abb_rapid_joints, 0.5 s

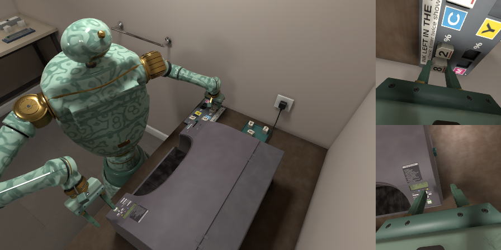R joints 68 58 -61 134 -153 98 19, 460 -195 270, 49 19 -85, 36 -93 0, 60. L joints -43 27 49 113 65 -104 -62, 98 610 51, -10 29 -95, -94 -35 0, 33. Torso joints 325. Base. Camera 877 -134 1041, -56 38 -74, 58 81 -2
T_ROB_R: MoveAbsJ [68.4,57.7,-60.9,133.5,-152.6,98.4,18.7], vmax, fine, tool0;
T_ROB_R: g_MoveTo 59.6;
T_ROB_L: MoveAbsJ [-42.6,26.7,49.3,113.1,65.4,-104.2,-62.2], vmax, fine, tool0;
T_ROB_L: g_MoveTo 32.8;
Set_torso [325.5];
Set_base [0.0,0.0,0.0];

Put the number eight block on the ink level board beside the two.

T_ROB_L: MoveAbsJ [-43.0,26.0,49.3,113.0,64.6,-103.1,-62.9], vmax, fine, tool0;
T_ROB_L: g_MoveTo 0.2;
Set_base [0.1,-0.1,0.0];
